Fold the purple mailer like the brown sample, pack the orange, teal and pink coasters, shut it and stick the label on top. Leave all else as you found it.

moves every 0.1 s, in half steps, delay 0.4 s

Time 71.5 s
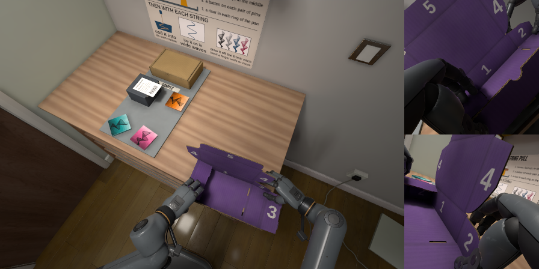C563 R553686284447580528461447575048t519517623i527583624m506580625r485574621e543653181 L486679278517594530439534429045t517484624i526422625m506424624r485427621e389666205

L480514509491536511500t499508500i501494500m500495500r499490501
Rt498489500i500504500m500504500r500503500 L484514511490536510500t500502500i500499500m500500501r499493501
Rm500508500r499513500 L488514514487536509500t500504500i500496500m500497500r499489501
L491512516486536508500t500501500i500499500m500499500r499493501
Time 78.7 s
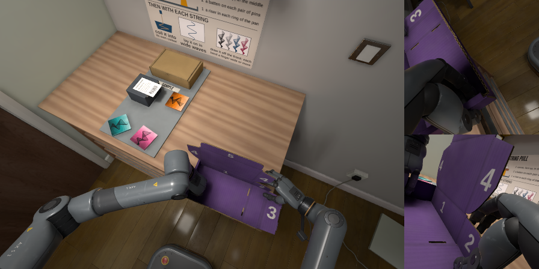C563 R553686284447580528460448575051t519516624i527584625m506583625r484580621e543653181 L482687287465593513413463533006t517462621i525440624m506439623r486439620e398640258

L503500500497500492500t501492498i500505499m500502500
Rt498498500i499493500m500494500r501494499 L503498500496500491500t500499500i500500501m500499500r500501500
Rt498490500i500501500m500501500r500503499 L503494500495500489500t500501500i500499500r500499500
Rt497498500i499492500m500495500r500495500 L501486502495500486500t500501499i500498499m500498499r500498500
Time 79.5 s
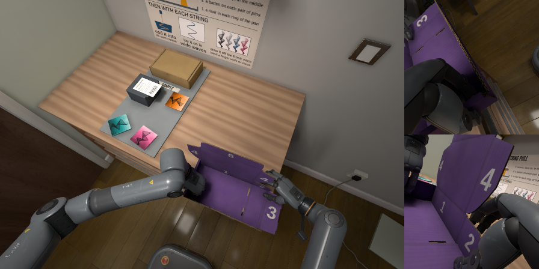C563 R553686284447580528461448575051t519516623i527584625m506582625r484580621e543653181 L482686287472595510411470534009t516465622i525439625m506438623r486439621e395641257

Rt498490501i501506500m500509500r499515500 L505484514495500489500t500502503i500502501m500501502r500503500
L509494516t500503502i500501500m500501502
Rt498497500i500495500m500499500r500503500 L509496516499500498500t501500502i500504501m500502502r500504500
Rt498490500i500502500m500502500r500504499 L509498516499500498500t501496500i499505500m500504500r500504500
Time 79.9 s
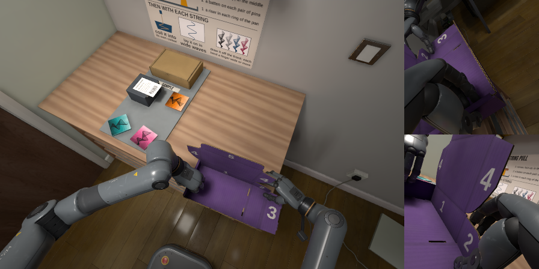C563 R553686284447580528461448576047t519517623i527581625m506579625r485574621e543653181 L482677287490599504407489536013t516466621i525437624m506435623r486435621e390642255

L506502513i499505500m500505500r500504500
Rt497497500i499495500m500494500r501489500 L503508508499500498500t500495500i499507500m500506500r500504500
Rt497490500i500502500m500502500r500502500 L502514503t500496500i499506500m500505500r500504500
L501518502t500496500m500506500r500504500
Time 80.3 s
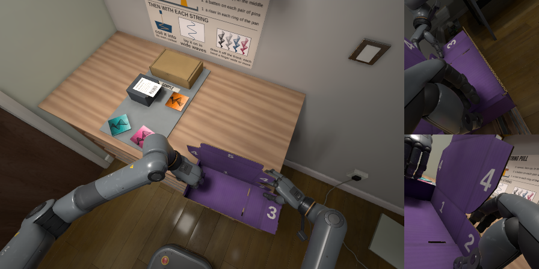C563 R553686284447580528461447575053t519516624i527586625m506586625r484586621e543653181 L483674290495600502407495536013t516468623i525439625m506438625r486439621e391641256

Rt498498500i499494499m500495499r501492500 L498520501t500495498i500506498m500502499r501506500
L498526501t501493497r501507500
L498528501t501492497m500500499
Rt498489500i500504500m500508500r499511499 Lt501492498m500501499r500501500
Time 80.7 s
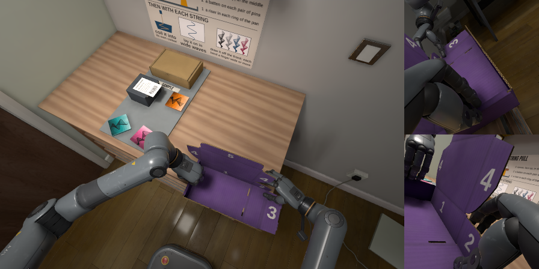C563 R553686284447580528460448575051t519516624i527584625m506582625r484580621e543653181 L484675292496600501407496536002t517463624i524445626m506444625r487444621e392641256

L495522503t501492498r500502499
L495512503
Rt498498500i499493500m500493500r501490500 L497500502t500496499i500503499r500501500
Rt498490500i500501500m500501500r500502500 L497490502t500501500i500501500m500500501r500501500
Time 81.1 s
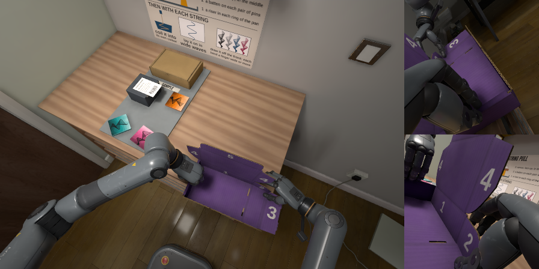C563 R553686284447580528461447575047t519517623i527582624m506578624r485573622e543653181 L485676291497600502407497536001t517464623i524447625m506446624r487449621e392641256

L497488502t500502500i500499500m500499500r500500499
Rt497497501i500495500m500495500r501493500 L500492503t500504500i500498500m500498500r500498500
Rt497490501i500502500m500502500r500503500 Lt500506500i501493500m500495500r499493500
Li501491500m500494500r499492500
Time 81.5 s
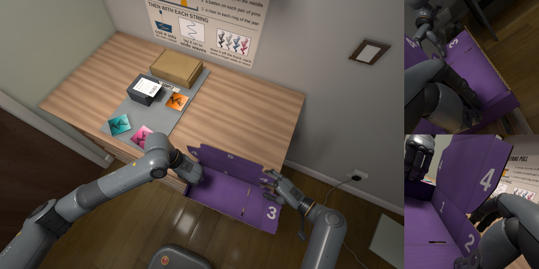C563 R553686284447580528461447575054t519516623i527585625m506586625r484585621e543653181 L484675291497600502407496536000t517463623i524447625m506446624r487448621e392641256

Rt498498500i499495500m500495500r501493499 Lt500502501i501493500r499492500
Rt498490500i500502500m500502500r500504500
L500500500m500499501r500497500
Rt497497500i499495500m500496500r501493500 L499498498m500499501
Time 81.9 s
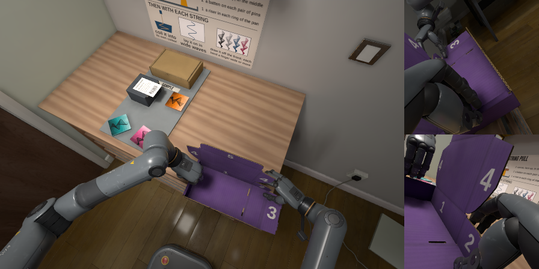C563 R553686284447580528460448575051t519516624i527584625m506583625r484580621e543653181 L484674292496600501407496536005t517466623i524445625m506444624r487447621e392640257

Rt497490500i500502500m500503500r500503499
L499500498
Rt498498500i499495500m500495500r501493499 L500502500
Rt498490500i500502500m500502500r500504500
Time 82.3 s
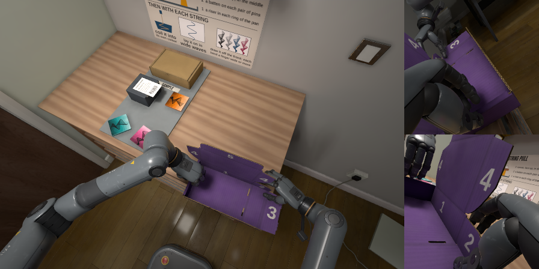C563 R553686284447580528460448575053t519516624i527586625m506585625r484585622e543653181 L484673292496600501407496536013t516468624i525438625m506439624r486439621e392640257

Li500501500
Rt497497500i499494499m500495499r501493500 L513500498500498500500t500503500i500497500m500497500r500497500
Rt497490500i500501499m500502499r500503500 L528500495500494497500t500500499i500501500m500501500r500501500
Ri500502500 L539500493500492497500t500505500i500495500m500495500r500495500
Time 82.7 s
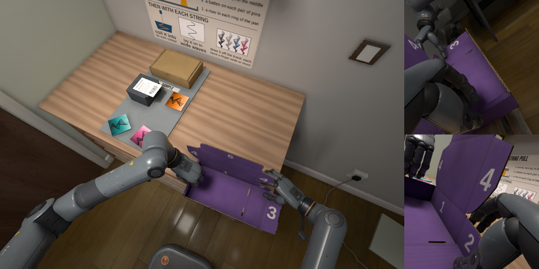C563 R553686284447580528460448575053t519516624i527586625m506586625r484585621e543653181 L484673291496600501407496536013t516468624i525438625m506439625r486438621e391640256

Rt498498500i500495500m500496500r501493500 L540500491499492498500t500501500i500498500m500499500r500499500
Rt498490500i500502500m500503500r500504500 L540500491499494498500t500505500i501495500m500494500r500494500
L540500491500494497500t500502500i500498500m500498500r500498500
Rt497498500i500495500m500495500r501493499 L540500491500492497500t500505500i500496500m500495500r500495500
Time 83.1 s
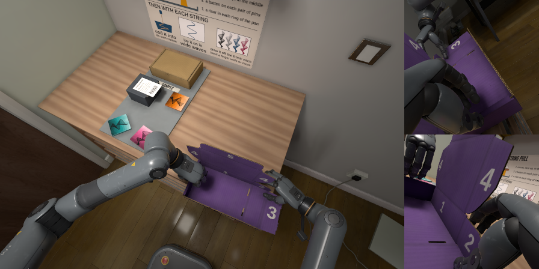C563 R553686284447580528460448575050t519516623i527583625m506582624r484580621e543653181 L486673291497600501406497534016t516469624i525437625m506437625r486437621e393641256

Rt497490500i500502500m500502500r500503499 L540500491499492498500t500501500i500498500m500498500r500499500
L539502493499492498500t500505500i500495500m500496500r500496500
Rt498498500i499495500m500496500r501493500 L537504494500492497500t500501500i500498500m500499500r500499500
Rt498490500i500502500m500503500r500504500 L528516498498494497500t500505500i500496500m500496500r500495500
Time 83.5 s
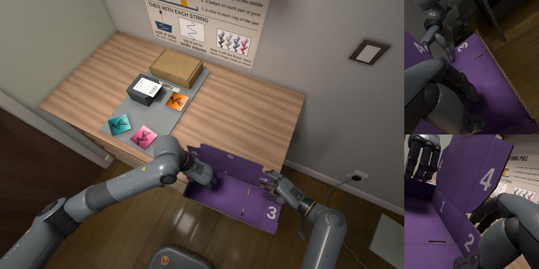C563 R553686284447580528460448575053t520516623i527585625m506586624r484585622e543653181 L495673289498600501404498529023t516473624i525433625m506433625r486433621e398642257

L515530504496498498500t501500500i500499500m500499500r500499500
R499506498491506497500m500505500 L502542510494500499500t501505500i500496500m500495500r500495500
R496500498478516496500t497492501i500499500m500499500r500501500 L496550512493500500500t501500500i500499500m500499500r500499500
R497494495472524495500t498491501i500501500m500500501r500501500 L495552513493500500500t500506500i500496500m500495500r500496500
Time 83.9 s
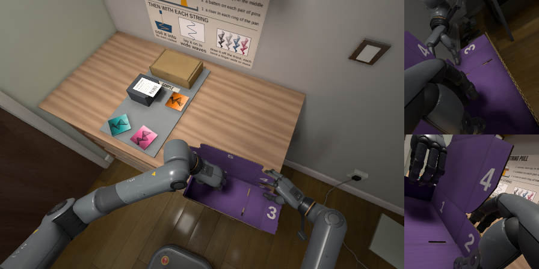C563 R553686284447580528460447575053t519516623i527586625m506586624r484584621e543653181 L503673287500600500403500523030t516476624i526429625m506430625r485430621e403642256

R497490495471526493500i500501500m500501500 L495548511494500499500t500510500i501491500m500491500r499492500
R503490493473526492500t499495500i500501500m500501500r500501500 L497540507t500515500i501486500m500486500r499486500
R510492490474526491500 L498530504t500518500i502483500m500483500r499484500
R518496487476528487500 L497526502t500518499i502484499m500483500r499484500
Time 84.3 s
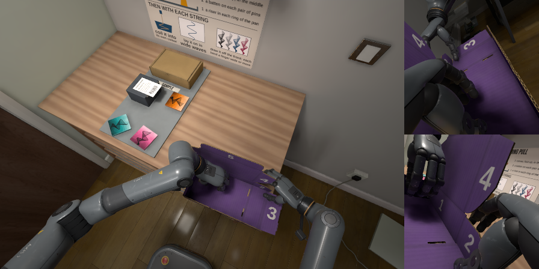C563 R553686284450583525464454581057t518513623i527587625m506587625r484588621e543654179 L504682288500600496403501522036t517479624i526426625m506426625r485426621e405643255

R526500484476528487500 L494534502t499520499m500484499
R522504487479528488500 L492540503497500502500t499521498m500488499
R516504491482528485500 L486548505t499521497
R503504498489528484500 L480550507t499521496m500501500
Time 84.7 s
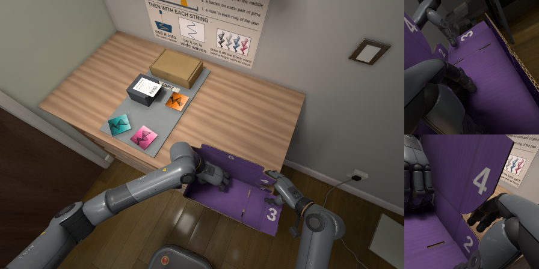C563 R554684282458590516479474594065t517506624i527588625m506588625r484588621e543656174 L505689290501600493403503522058t518488624i527413625m506415625r484413621e407644254

R492502503494528485500 Lt499520495
R487502506497528485500 Lt500515496m500504502
R491502504497528485500e464520491 Lt500507498
R495502503498520490500 Lt501491503i500503501m500507503
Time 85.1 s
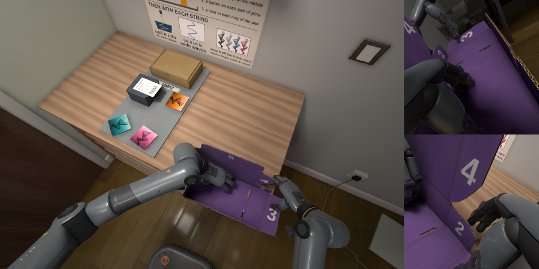C563 R560684277470595510498489599066t516505624i527587625m506588625r484588621e543656169 L507689289500600494403501523079t517497625i528403624m506400624r483403621e409644255

R500504503 L486542505t501481504i500507501m500509502
Lt501475505i499509502m500511503
hold
L489544505496498505500
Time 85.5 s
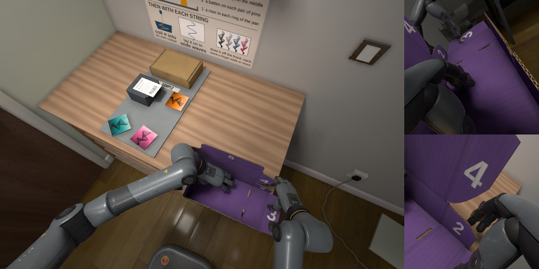C563 R558684277484598512518491598066t516505624i527587625m506588625r484588621e537660166 L506690289503600494403504523096t516514621i528403624m506395622r483403621e407645254

L491544504
hold
R507508510
R508508511
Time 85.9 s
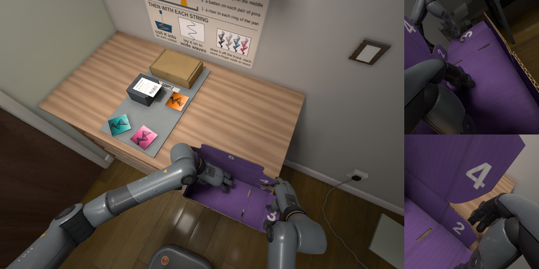C563 R557684277486598512521491597066t516505624i527587625m506588625r484588621e535661166 L505689290502600494403504523094t516510623i528405625m506393623r483403621e407644254

R505508511
hold
hold
R501504504500502500500
R489504491499506498500 L491544504
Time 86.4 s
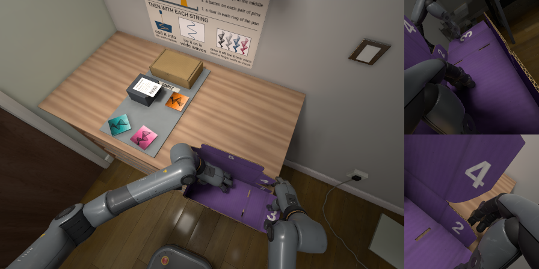C563 R558684277486598512521491597066t516505624i527587625m506588625r484588621e536661166 L505689290503600494403504523094t516510623i528405626m506393623r483403621e407645254

R473504475498510497500
R465504471497516495500
R460504477497518492500
R455504485497520492500
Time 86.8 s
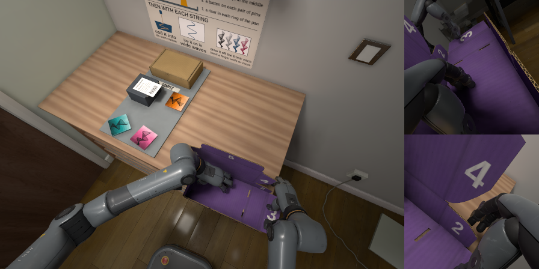C563 R558684277486598513521491597066t516505624i527587625m506588625r484588621e535661166 L505689289503600494403504523094t516510623i528406626m506394623r483403621e407645254

R452504494497518492500
R452504504498518494500
R451504514501518494500e476506500
R454506522503516493500e494502502
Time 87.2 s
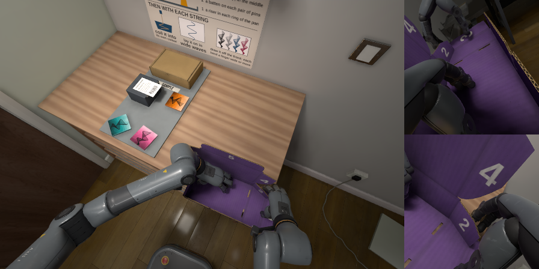C563 R551684271492599513531490594066t516505624i527588625m506588625r484588621e528664159 L505689289503600494403504523094t516510623i528406626m506394623r483403621e407645254

R459510526505514494500e492502506
R466512528507512495500e495502506
R472512529507510495500e506500508
R477512530508508494500e502500510
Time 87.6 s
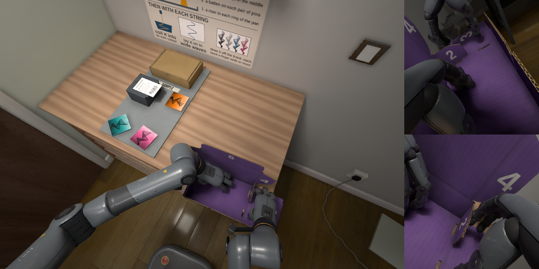C563 R541683269499599514544488589066t516505624i527588625m506588625r484588621e520666158 L505689290503600494403504523094t516510623i528406626m506394623r483403621e407645254

R483508524507508495500e504498509
R504492499500500500500i500501500e518496495
R529474475493490505500e534492479
R544464462490484507500
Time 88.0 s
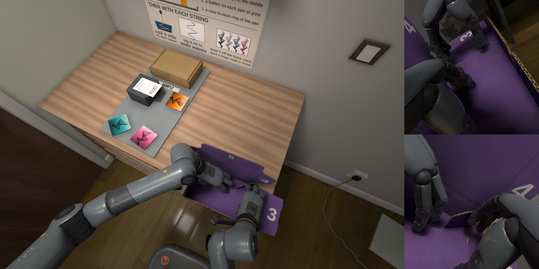C563 R533684274505598519552481583065t516505624i527587625m506588625r484588621e519667159 L505689289503600494403504523094t516510623i528406626m506394623r483403621e407645254

R546462461489484505500
R542466459491482504500
R534474454491478504500
R519494447491476504500
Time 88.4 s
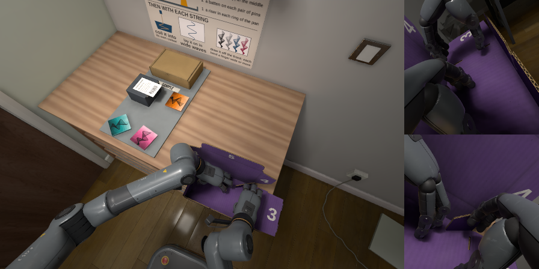C563 R533682273506598520552480583066t516505624i527587625m506588625r484588621e523666158 L505689290502600494403504523093t516510623i528406626m506393623r483403621e407645254

R507514451492476503500
R503540473494486502500
R506554501
R509546528498502501500
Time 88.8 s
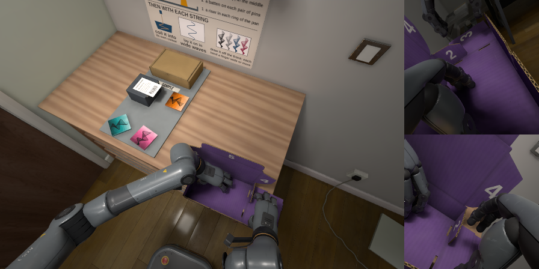C563 R540674262500599514540487591066t516505624i527588625m506588625r484588621e531663151 L505689290503600494403504523093t516510623i528406626m506393623r483403621e407645254

R513526542498506501500
R512512552500510500500
R507508556500514500500
R493508553498518501500t501502500
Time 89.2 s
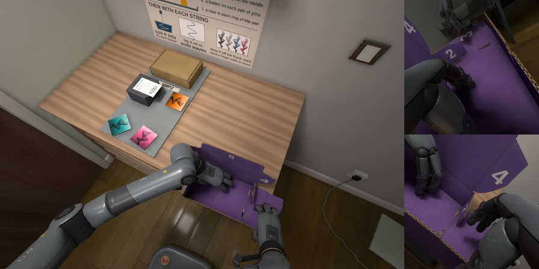C563 R541679254498599510530491595066t516505624i527588625m506588625r484588621e532661142 L505689290503600494403504523093t516510623i528406626m506393623r483403621e407645254

R483508549498520501500
R471512542495520503500r500499500
R464516535491518504500t502506500i500496500m500499500r500500499
R458518527487512506500t502510500i500494500m500497499
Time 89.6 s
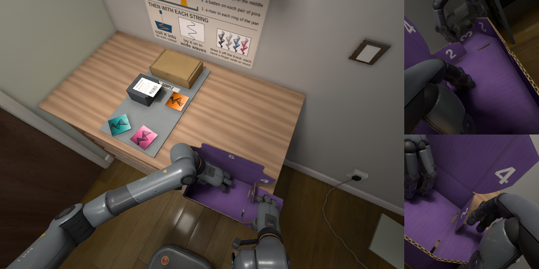C563 R543682263498599511536491593068t516504624i527588625m506588625r484588621e531663151 L505689290503600494403504523093t516510623i528406626m506393623r483403621e407645254

R459520519484506509500t501508500i500496500m500498500r500501500
R462520509486502508500t501503500i500499500
R471514503490500507500t500498500i500502500m500501500
R501490504503496500500t500496500i500503500
